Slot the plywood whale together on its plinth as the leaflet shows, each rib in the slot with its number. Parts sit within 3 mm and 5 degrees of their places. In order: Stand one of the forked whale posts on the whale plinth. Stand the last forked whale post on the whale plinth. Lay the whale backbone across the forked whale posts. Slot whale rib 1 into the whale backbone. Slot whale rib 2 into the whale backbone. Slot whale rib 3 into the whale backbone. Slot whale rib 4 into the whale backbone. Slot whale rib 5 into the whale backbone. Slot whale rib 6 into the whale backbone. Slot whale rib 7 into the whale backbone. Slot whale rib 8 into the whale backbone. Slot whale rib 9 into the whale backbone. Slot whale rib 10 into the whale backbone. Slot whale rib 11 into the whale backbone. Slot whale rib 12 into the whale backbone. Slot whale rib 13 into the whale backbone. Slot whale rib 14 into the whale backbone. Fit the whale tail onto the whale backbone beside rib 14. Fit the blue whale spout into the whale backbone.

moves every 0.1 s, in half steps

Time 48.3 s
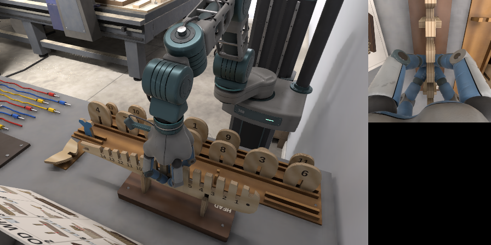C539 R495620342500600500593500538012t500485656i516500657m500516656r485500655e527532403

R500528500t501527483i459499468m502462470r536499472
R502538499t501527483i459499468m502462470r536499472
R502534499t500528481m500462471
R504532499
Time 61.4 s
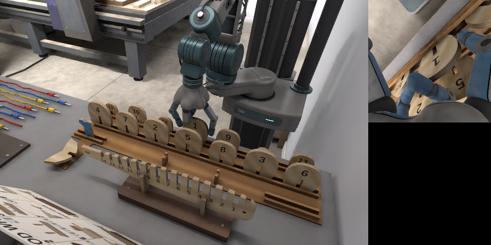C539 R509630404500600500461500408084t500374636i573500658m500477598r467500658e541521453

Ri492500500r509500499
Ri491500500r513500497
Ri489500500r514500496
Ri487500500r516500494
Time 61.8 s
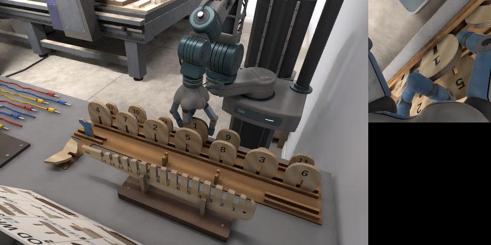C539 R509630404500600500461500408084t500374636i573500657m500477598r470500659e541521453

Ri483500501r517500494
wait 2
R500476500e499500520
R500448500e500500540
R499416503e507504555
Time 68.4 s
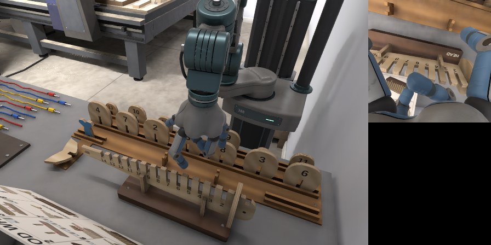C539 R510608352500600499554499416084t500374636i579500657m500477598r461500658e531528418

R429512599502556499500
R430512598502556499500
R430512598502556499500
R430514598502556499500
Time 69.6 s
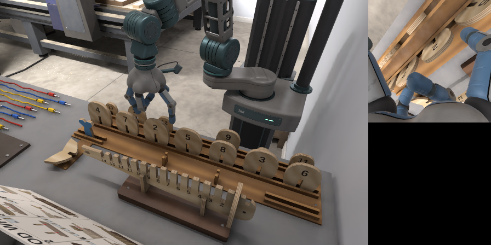C539 R476615401500600499461499408084t500374636i579500657m500477598r461500658e523524449

hold
hold
hold
R503516501
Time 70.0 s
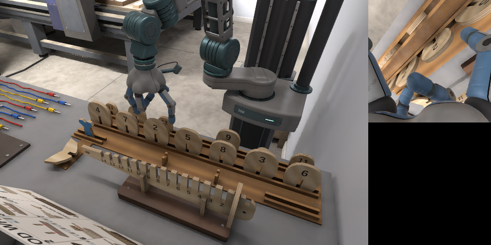C539 R476615401500600499461500408084t500374636i579500657m500477598r461500658e523524449

R504532499
R503544501
R500546500
R500542500
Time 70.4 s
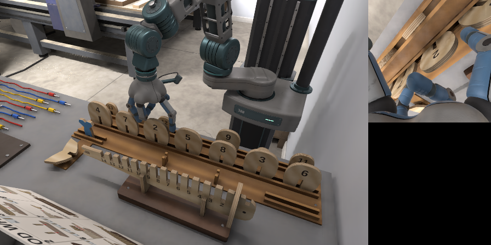C539 R476624401500600500461500408084t500374636i579500657m500477598r461500658e521525447

R500534500
R501520502
hold
hold
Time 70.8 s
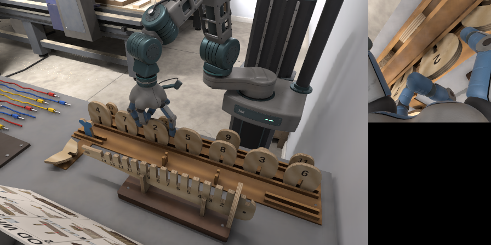C539 R476628401500600500461500408084t500374636i579500657m500477598r461500658e520525445

R500500500
hold
Ri490500501r510500500
Rr509500501
Ri491500500r510500500
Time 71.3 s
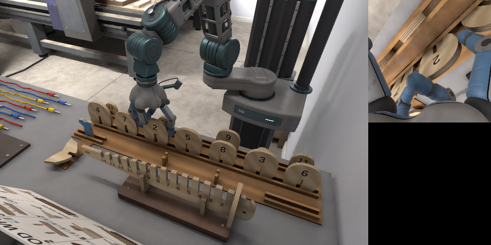C539 R476628401500600500461500408084t500374636i574500658m500477598r467500659e520525445

Ri492500500r512500499
Ri490500500r513500497
Ri488500501
Ri484500501
Ri482500501
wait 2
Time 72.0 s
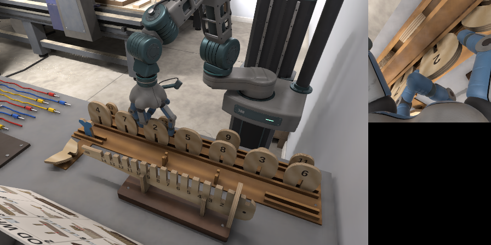C539 R476628401500600500461500408084t500374636i574500657m500477598r469500660e520525445

R500476500
R500448500
R501414497
R503394493500498500500
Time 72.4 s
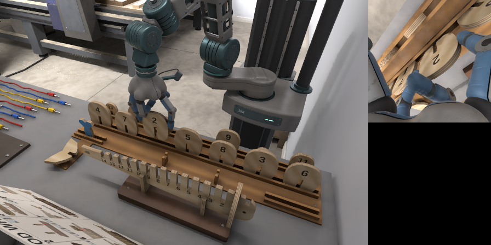C539 R476618401500600499461499408084t500374636i573500657m500477598r468500660e523524448

R517392472502484499500
R534404447502468499500
R553432417502452499500
R566460400500440500500
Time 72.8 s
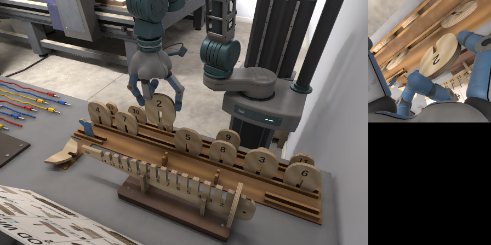C539 R481599393500600500476500403084t500374636i573500657m500477598r467500660e527523446

R571476389500436500500
R573480388500434500500
R572480391500434500500
R572480391500436500500
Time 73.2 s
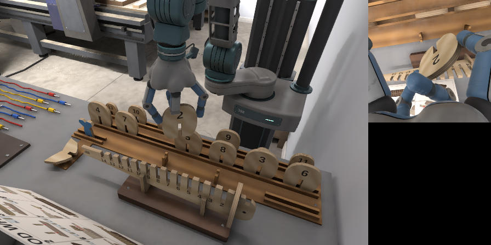C539 R497593368500600500528500404084t500374636i573500657m500477598r467500660e529524432

R570478392500436500500e507520419
R569480390500436500500
R570480392499436498500
R572480391497436499500
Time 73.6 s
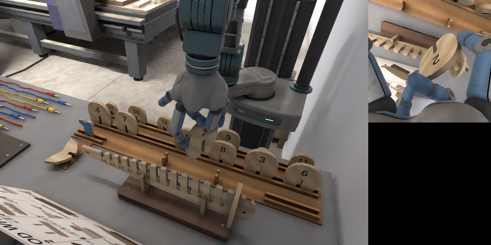C539 R512589345500600501569500427084t500374636i573500657m500477598r467500660e531529413

R566480397498438501500e520542406
R558486410498446501500e522548409
R542506437499462498500e522538438
R524520463499480498500e512522468
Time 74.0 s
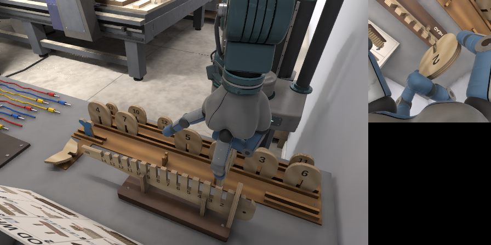C539 R524587326500600501591500459084t500374636i573500657m500477598r467500660e536537395

R508518487498492501500
hold
R498500501
hold
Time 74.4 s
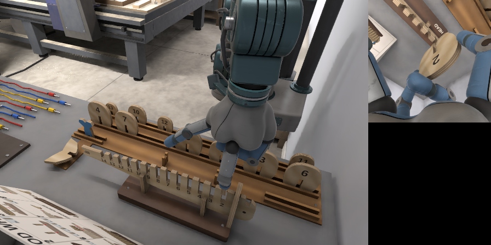C539 R525589324500600500593500462084t500374636i573500657m500477598r467500660e535538394

hold
R499520503497500499500
R499540503494502499500
R499550503
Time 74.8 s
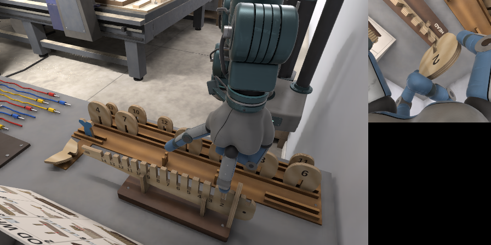C539 R525593324500600498592500462084t500374636i573500657m500477598r467500660e535538396

R501552502
R501552502
R498548501
R498540501
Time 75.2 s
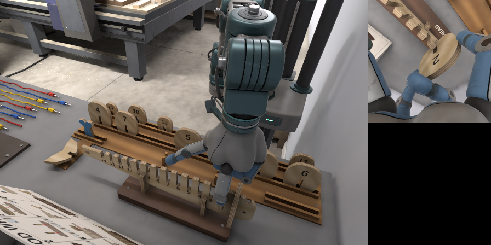C539 R525604324500600498592499461084t500374636i573500657m500477598r467500660e534539397

R500536500
R500538500
R500542500
R500544500
